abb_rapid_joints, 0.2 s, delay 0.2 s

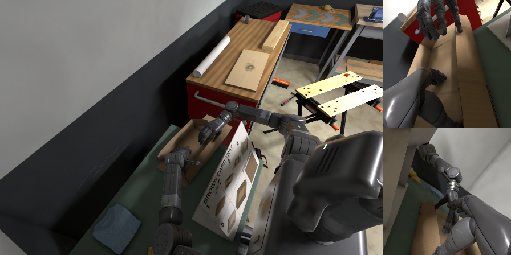R joints -3 61 -2 82 136 -75 -96, 364 -367 885, 19 56 -81, 26 77 59, 96, tips 13 -12 122, 21 104 125, 4 106 125, -12 107 121, -28 103 103. L joints 57 -12 -74 55 61 -50 -18, 440 -239 815, 1 -3 -100, -23 97 -3, 96, tips 15 11 122, 21 -105 124, 4 -107 125, -12 -106 122, -28 -105 102. Torso joints 326. Base. Camera 167 184 1689, 31 -57 -76, -89 -46 -2
T_ROB_R: MoveAbsJ [-2.9,60.7,-2.4,81.6,136.3,-75.3,-95.9], vmax, fine, tool0;
T_ROB_R: g_MoveTo 96.0;
T_ROB_R: Set_thumb [12.8,-12.4,122.5];
T_ROB_R: Set_index [21.1,103.9,124.9];
T_ROB_R: Set_middle [4.3,106.3,125.4];
T_ROB_R: Set_ring [-12.3,106.7,121.1];
T_ROB_R: Set_little [-27.6,103.3,102.8];
T_ROB_L: MoveAbsJ [56.7,-12.3,-74.2,54.5,60.7,-50.1,-18.1], vmax, fine, tool0;
T_ROB_L: g_MoveTo 96.0;
T_ROB_L: Set_thumb [14.8,10.9,122.1];
T_ROB_L: Set_index [21.1,-105.5,123.9];
T_ROB_L: Set_middle [4.0,-106.5,125.2];
T_ROB_L: Set_ring [-12.5,-106.5,121.8];
T_ROB_L: Set_little [-28.3,-104.5,102.1];
Set_torso [326.1];
Set_base [0.0,0.0,0.0];

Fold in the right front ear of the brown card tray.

T_ROB_R: MoveAbsJ [0.1,59.6,-4.1,79.1,135.3,-76.7,-96.5], vmax, fine, tool0;
T_ROB_R: Set_thumb [7.3,-11.9,121.8];
T_ROB_R: Set_index [21.2,105.8,124.7];
T_ROB_R: Set_middle [4.4,106.5,125.4];
T_ROB_R: Set_ring [-12.2,106.8,121.1];
T_ROB_R: Set_little [-27.9,104.6,101.6];
T_ROB_L: MoveAbsJ [55.9,-12.6,-74.6,52.9,60.6,-49.7,-18.5], vmax, fine, tool0;
T_ROB_L: g_MoveTo 86.9;
T_ROB_L: Set_thumb [18.3,8.0,123.0];
T_ROB_L: Set_index [21.1,-105.5,123.8];
T_ROB_L: Set_middle [3.0,-102.4,126.6];
T_ROB_L: Set_ring [-12.4,-106.3,121.8];
T_ROB_L: Set_little [-27.8,-105.0,101.7];
